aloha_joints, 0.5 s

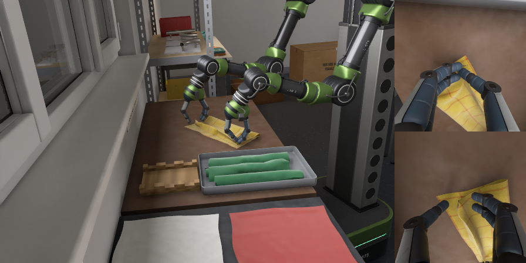R joints -8 25 83 -7 -68 -169, 680 -150 832, 1 0 -100, -100 4 -1, 42, tips 0 -30 146, 12 29 147, -12 29 147. L joints -8 17 94 10 -72 166, 624 127 827, 0 0 -100, 92 -38 0, 0, tips 0 5 145, 12 -5 146, -12 -6 145. Torso joints 568. Base. Camera 1187 1172 1370, -33 -86 -39, -92 39 -7
[-0.140, 0.302, 1.641, 0.166, -1.261, 2.896, 0.00, 0.000, 0.005, 0.145, 0.012, -0.005, 0.146, -0.012, -0.006, 0.145, -0.140, 0.436, 1.452, -0.126, -1.190, -2.958, 0.33, 0.000, -0.030, 0.146, 0.012, 0.029, 0.147, -0.012, 0.029, 0.147, 0.568, 0.000, 0.000, 0.000]

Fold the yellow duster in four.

[-0.136, 0.309, 1.630, 0.169, -1.257, 2.892, 0.30, 0.000, 0.027, 0.146, 0.012, -0.026, 0.147, -0.012, -0.027, 0.147, -0.140, 0.459, 1.474, -0.124, -1.235, -2.964, 0.33, 0.000, -0.030, 0.146, 0.012, 0.029, 0.147, -0.012, 0.030, 0.147, 0.568, 0.000, 0.000, 0.000]
